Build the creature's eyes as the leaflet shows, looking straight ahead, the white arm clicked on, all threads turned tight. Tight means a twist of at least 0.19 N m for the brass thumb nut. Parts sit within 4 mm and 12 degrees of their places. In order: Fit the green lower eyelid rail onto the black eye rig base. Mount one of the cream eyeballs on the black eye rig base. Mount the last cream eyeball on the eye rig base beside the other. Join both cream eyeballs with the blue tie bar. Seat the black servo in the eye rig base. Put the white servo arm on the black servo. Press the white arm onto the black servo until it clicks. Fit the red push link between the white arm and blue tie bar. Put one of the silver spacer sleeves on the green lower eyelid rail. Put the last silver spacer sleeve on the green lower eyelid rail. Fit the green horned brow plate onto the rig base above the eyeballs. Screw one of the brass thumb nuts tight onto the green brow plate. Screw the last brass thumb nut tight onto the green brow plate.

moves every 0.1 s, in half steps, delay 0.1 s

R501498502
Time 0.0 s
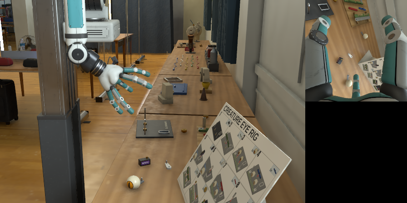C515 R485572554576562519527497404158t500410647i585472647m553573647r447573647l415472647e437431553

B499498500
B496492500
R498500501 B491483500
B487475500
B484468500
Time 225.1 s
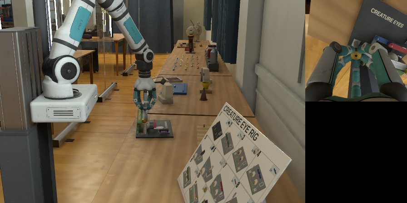C515 R491612650500600500446500416020t500481645i517494645m510515645r490514645l483494645e441473604

R499496498502498499500t500501500i499500500m499499500r501499500l501500500
R499494498502474499500t500499500i501500500m500501500r500501500l499500500
R500496497500436500500t500499500
R500496497500408500500t500499499i501500499m501500499r500501499l499500499
R499496498500398500500t500498500m501500499
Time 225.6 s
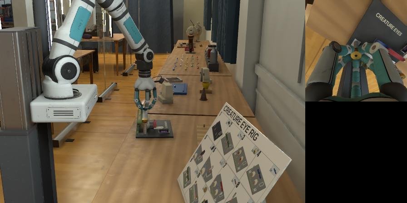C515 R491611650500600500474500403023t500480645i519494646m511517646r489515646l481493646e441473604

R499498498500396500500t500498500i502498499m502501499r500501499l498500499
R499500498500396500500i501499500m501501500l499500500
R499498498502396499500r500501500
R499498498502396499500i501500501m501502501r499502501l499500501
R497498497500396500500r499502501
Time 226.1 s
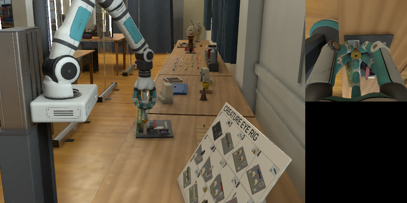C515 R491611650500600501566500425027t500478645i521493645m512517645r488517645l480493645e441473604

R497500497500396500500
R499498498500398500500t500498501i501499501m501501501r498502501l499499501
R499498498500398500500i502499501m501501501l498499501
R499498498500396500500t500498501
R499498498500396500500m501501500l498500500
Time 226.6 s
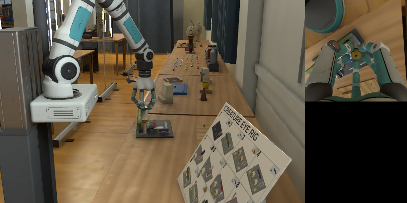C515 R491611650500600501599500514031t500476646i522492646m514519646r486519646l478493646e441473604

R499498498500396500500r499501500
R499498498500398500500l499500500
R499498498502398499500
R499498498502396499500
R497498497499396498500
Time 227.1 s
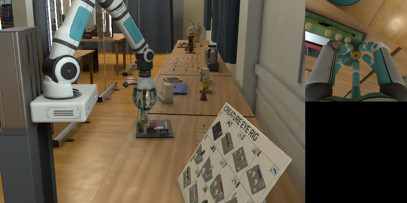C515 R491611650500600501543499590033t500476646i523492647m514520646r485520646l477493646e441473604

R499500498499396498500
R499500498500396500500
R499498498500398500500
R499498498502398499500i501499500
R499498498502396499500
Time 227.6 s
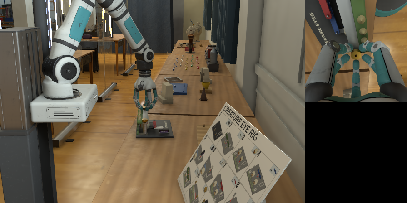C515 R491611650500600500448500585033t500476646i523493646m514520646r485520646l477493646e441473604

R499500496500396500500
R497500497500396500500
R499498498500398500500
R499498498500398497500t500501500i499501500m500499500r501499500l501500500
R499498498502396499500t500504500i496502500m498497500r502497500l504501500
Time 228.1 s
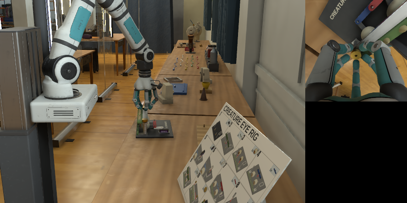C515 R491611650500600500400500504033t500476646i524492646m514520646r485520646l477493646e441473604

R499498498500404500500
R500500497500440500500t500504500i496501500m498497500r503496500l504501500
R499498498t500503500i496501500m498497500r503497500l504501500
Rt500503499i495501498m498496498r503497498l504501498
Rt500507497i490503495m494492495r506492495l510503495
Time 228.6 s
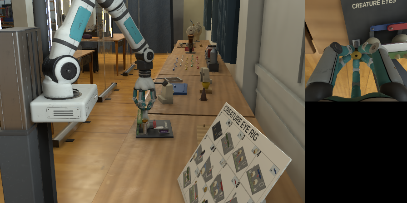C515 R491611650500600500414500450023t500481646i519494647m512516646r489516646l481494647e441473604

Rt500510494i485505491m491488492r508488492l515505491
hold
R499498498500524500500t500509495r508489493
R499498498500566500500i486504492l514504492
R499496498500594500500t500509495i485504492m491489492r508489492l515504492
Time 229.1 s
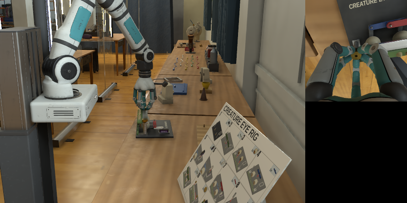C515 R491612650500600500407500463019t500483645i517495645m511514645r490514645l483495645e441473604

R499496498500602500500t500510495i485504491m490488492r508488492l515504491
R499498498500604500500
R499496498500604500500
R499496498500604500500
R499498498500604500500
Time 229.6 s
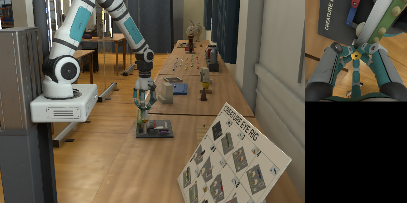C515 R491612650500600500417500556019t500483645i517495645m511514645r490514645l483495645e441473604

R499496498500604500500
R499496498500604500500
R499498498500604500500
R499498498500604500500
R499496498500604500500i485504492m489489492l516503492
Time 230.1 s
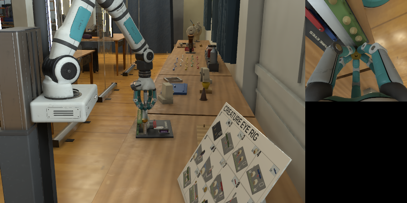C515 R491612650500600500501500600019t500483645i517494645m511514645r490514645l483495645e441473604

R499496498500604500500
R499498498500604500500
R499498498500604500500
R499498498502604499500
R499498498502604499500
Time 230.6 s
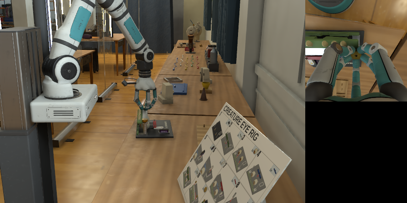C515 R491612650500600500584500554019t500483645i517494646m511514645r490514645l483494646e441473605

R499498498500604500500
R499498498500604500500
R499498498502604499500
R499498498502604499500
R499498498502604499500
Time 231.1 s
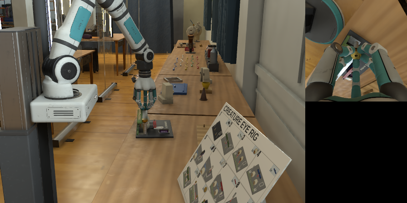C515 R491612650500600500591500459019t500483645i517494646m511514645r490514645l483495646e441473604

R499498498500604500500
R499498498500604500500
R499498498502604499500t500511494m488489491r508489493l516501491
R499498498502604499500
R499498498500604500500
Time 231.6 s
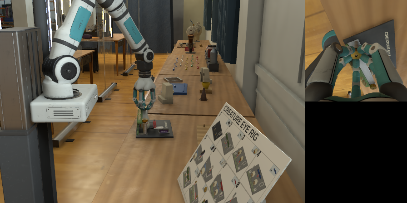C515 R491612650500600500515500401019t500482645i517494646m511514645r490514645l483495645e441473604

R499498498500604500500
R499498498500594500500
R499498498500556500500
Rt500508496i489503494m492492494r506492495l511502494
R499496498t500502499i497501499m498498499r502498499l503501499
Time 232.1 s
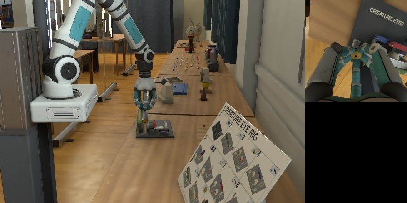C515 R491612650499600500445500417019t500482645i517495646m510514645r490514645l483494645e441473604

R499496498502486499500t500499500i501500500m500501500r500501500l499500500
R499496498502448499500
R499496498499412498500t500499500m500500499r500501500
R499496498499398498500i500499499m501500499l499500499
R499498498500398500500t500497500i503498500m503502500r499502500l497499500
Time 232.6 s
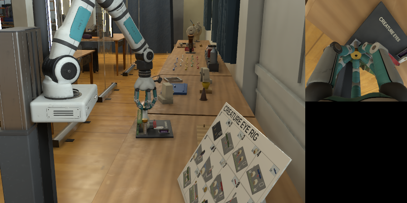C515 R491611650500600500488500401024t500480646i519495646m511516646r488516646l481494646e441473604

R499498496500398500500t500497499m503502500r499502499
R497498497500396500500i502499500l498499500
R499498498500396500500t500498500i502499500m501502500r499502500l498500500
R499500498500396500500t500498501m501502501r499502501l498500501
R499500498500398500500r499502501
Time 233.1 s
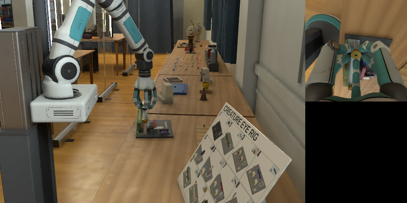C515 R491611650500600500576500435030t500477645i522493646m514519646r487518645l478493645e441473604

R499498498500398500500i501500501
R499498498500396500500r499501501
R499498498500396500500l499500500
R497498497500396500500
R497498497500396500500
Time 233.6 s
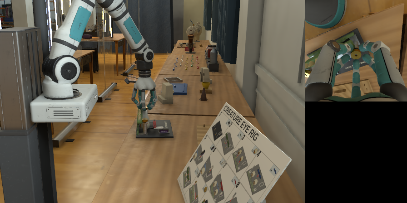C515 R491611650500600500596500528033t500476646i524492647m515520646r486520647l477493646e441473604

R499498498500398500500
R499498498500398500500
R499498498500396500500t500499500
R499500498500396500500
R499500496500396500500i498496499
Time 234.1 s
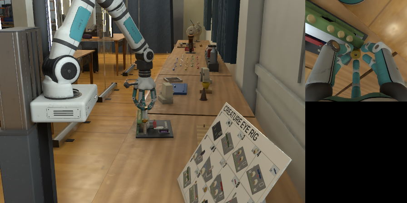C515 R491611651500600501530499596033t500475646i526499647m515520646r485520647l476493646e441473604

R498500494500396500500i498494500
R499498496499396498500i499494500
R499498498499396498500i500497500
R499498498500398500500
R499500498500398500500
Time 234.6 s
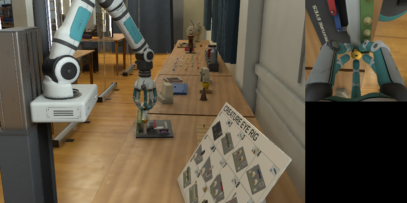C515 R491611650500600500436500577034t500475646i523491646m515520646r485520647l476493646e441473604

R499498498502396499500i501501500
R499498498502396499500
R497498497500396500500r501499500l501500500
R497500497500396500500t500504500i497501500m498497500r503496500l504501500
R499500498500398500500i496501500m497496500
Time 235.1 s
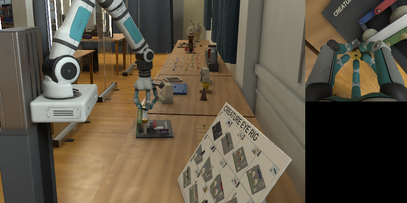C515 R491611650500600500401500489033t500475646i524492646m514520646r486520647l477493646e441473604

R499498498500428500500t500504500r503495499l504501500
R499498496500470500500t500504500i496501500m498497500r506497499l504501500
Rt500499500i500501500m500499500r506500499l501500500
Rt500502498i495502497m497495497r510496496l505502497
R499500496500502500500t500507496i489504494m493490494r514491492l511504494
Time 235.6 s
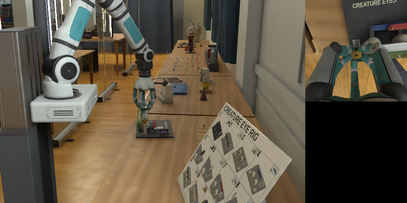C515 R491611651500600500414500449026t500479646i520493646m511516647r482515648l482494646e441473604

R499500496500532500500t500512494i484505490m490485490r517486488l516505490
R499498496500574500500t500510495i485505491r515490490
R499498496500598500500r511492493
R499496496500606500500i486506492r510492494l514503492
R497496497500608500500
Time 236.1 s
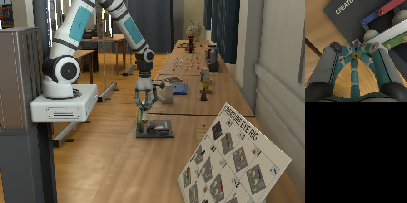C515 R491612651500600501400500502019t500482644i518493645m510514645r487511645l484495645e441473604

R497498497500606500500l515503492
R497498497500606500500
R497498497498604501500
R497498497498604501500
R497498497500604500500i487507492m491487491r509492493l515502491
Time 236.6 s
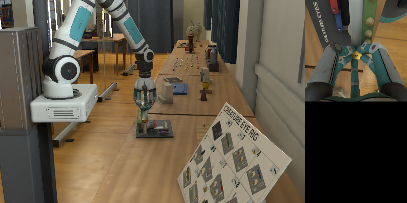C515 R491612650500600500448500585019t500482644i517493645m510514645r487511645l484495645e441473604

R497498497500604500500
R497496497500604500500
R499496498500604500500
R497496500500604500500m491486490r508492494
R497496500500604500500
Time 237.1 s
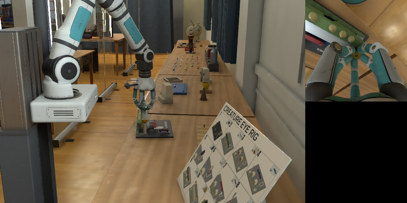C515 R491612650500600500543500590019t500483644i518494645m510515645r486510645l484495645e441473604

R499496498500604500500
R499496498500604500500
R499496498502604499500
R499496498502604499500m492485490r508493495l515502491
R499496498501604502500
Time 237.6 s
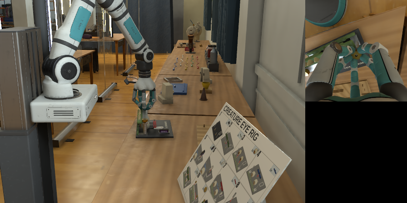C515 R491612650500600500599500513019t500482644i518494645m510515645r486510645l484495645e441473604

R499496498501604502500
R499496498500604500500
R499496498500604500500
R499496498500604500500
R499496498500604500500
